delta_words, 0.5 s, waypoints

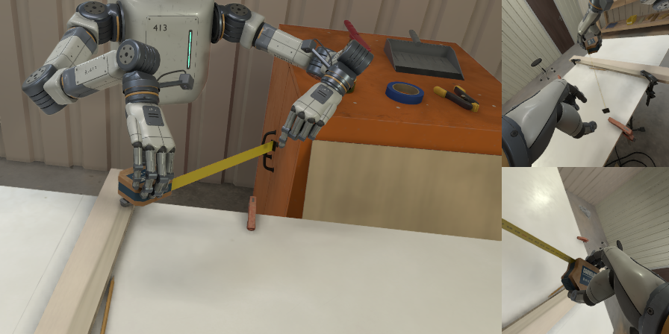R -122 542 778, -18 96 -19, 59 -5 -81, 61, tips 25 9 125, 21 83 125, 4 87 125, -13 90 121, -28 81 109. L 151 536 985, -26 96 3, 53 12 84, 29, tips 15 -16 125, 15 -77 126, 7 -44 74, -10 -40 66, -22 -39 60. Camera 797, 7 53 84, 99 -12 0

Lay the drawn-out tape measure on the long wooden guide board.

R left 23 down 25 near 6 ccw 12 tipleft 1 close 15t500531495i499483497m500490498r501495500l500500500 L right 12 up 71 away 19 tipaway 0 open 1t500501500i500499500m500500500r500500500l500500500
